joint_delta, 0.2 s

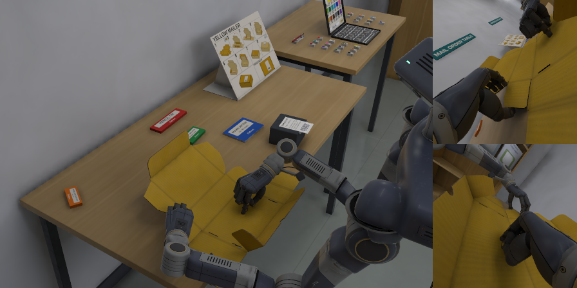R joints -6 22 8 82 57 -84 -71, 504 -22 12, 13 42 -90, 26 86 44, 0, tips 21 44 80, 17 50 125, 6 44 75, -10 40 66, -22 39 60. L joints 16 32 3 65 71 -76 -99, 618 168 35, 53 -39 -75, -22 80 -56, 53, tips 15 -13 124, 21 -81 125, 4 -81 125, -13 -81 122, -28 -83 109. Torso joints 501. Base. Camera -26 977 1040, 44 -70 -57, -84 -54 1

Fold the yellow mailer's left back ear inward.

R498498498492496504496500t500500500i499505500m500500501r500500500l500500500 L490495496518497505519499t500500500i500500500m500500500r500499500l500500500 B500500500
